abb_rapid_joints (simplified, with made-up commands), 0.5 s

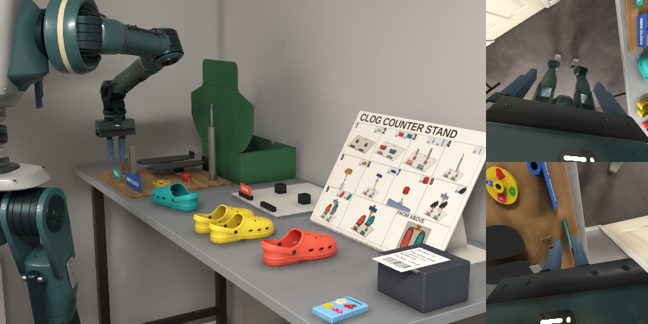R joints 83 25 -113 78 -91 63 17, 509 -135 880, 0 0 -100, -61 79 0, 21. L joints 107 25 -100 132 -80 78 -75, 271 51 1077, 0 0 -100, 0 -100 0, 110. Torso joints 488. Base. Camera -1426 -807 1294, 97 14 -21, 14 -99 -1
T_ROB_R: MoveAbsJ [83.4,24.9,-113.0,77.9,-90.8,63.3,17.1], v10, fine, tool0;
T_ROB_R: g_MoveTo 20.7;
T_ROB_L: MoveAbsJ [106.9,24.5,-99.7,131.9,-80.2,78.0,-74.8], v10, fine, tool0;
T_ROB_L: g_MoveTo 110.0;
Set_torso [488.3];
Set_base [0.0,0.0,0.0];

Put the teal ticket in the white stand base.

T_ROB_R: MoveAbsJ [79.7,23.7,-113.6,75.0,-92.6,59.9,16.1], v80, fine, tool0;
Set_base [0.1,0.1,0.0];
